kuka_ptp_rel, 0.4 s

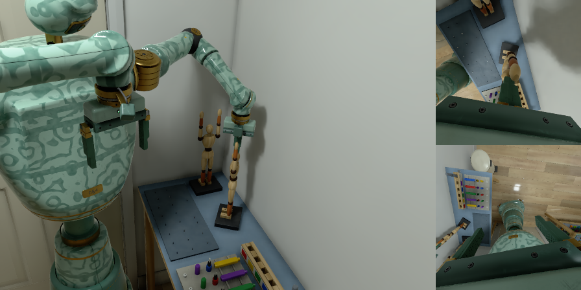R joints 123 17 -93 101 -94 110 -132, 348 -18 645, 0 1 -100, 0 -100 -1, 110. L joints 80 120 -108 116 102 -72 -35, 153 564 345, 1 -1 -100, 79 61 0, 0. Torso joints 514. Base. Camera 965 -336 1080, -61 60 -51, 67 74 7

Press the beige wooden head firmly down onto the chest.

R: PTP_REL {A1 -0.06, A2 -0.66, A3 -0.16, A4 -0.75, A5 -0.04, A6 0.06, A7 -0.19}
L: PTP_REL {A1 1.58, A2 -1.65, A3 -3.64, A4 -2.05, A5 -1.75, A6 2.36, A7 -0.80}
L: GRIP(0.3)
